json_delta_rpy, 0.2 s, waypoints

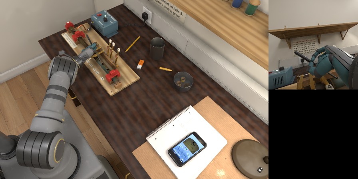R 462 471 104, 74 62 -27, 66 -56 51, 0, tips 17 30 91, 18 45 92, 5 38 52. Base. Camera 157 -303 884, 33 45 -83, 80 -60 0

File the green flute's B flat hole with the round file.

{"arm": {"position": {"x": 0.3, "y": 6.7, "z": 7.3}, "thumb": {"thumb_x": 0.6, "thumb_y": 7.4, "thumb_z": -4.2}, "index": {"index_x": -0.5, "index_y": -7.8, "index_z": -5.7}, "middle": {"middle_x": 0.0, "middle_y": 0.0, "middle_z": -0.1}}}
